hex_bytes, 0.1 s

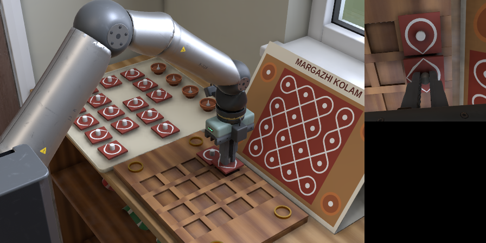R 108 795 1019, 0 100 1, 82 0 57, 12. Camera 851, 0 56 83, 100 0 0

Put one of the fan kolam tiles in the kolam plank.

7FB7FC83A800800800FFF
